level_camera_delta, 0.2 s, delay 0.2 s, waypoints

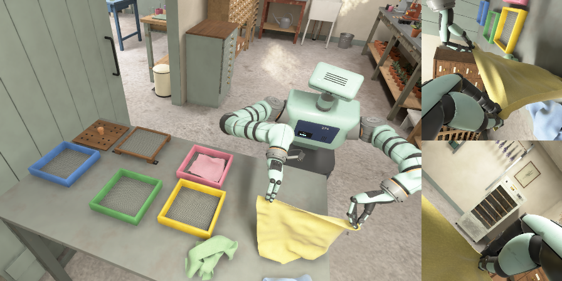R 206 593 463, -14 91 -40, -30 -42 -86, 0, tips 11 33 105, 16 42 105, 4 39 105. L 434 595 385, -16 86 -48, 97 4 -25, 0, tips 11 -37 105, 19 -40 105, 3 -43 106. Base. Camera 858, 3 63 77, 100 -4 0

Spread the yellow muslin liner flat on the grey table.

R501500498501500500500t503516494i500489495m500496498 L503501497500499499500t504485494i497511495m501506497 B482473500
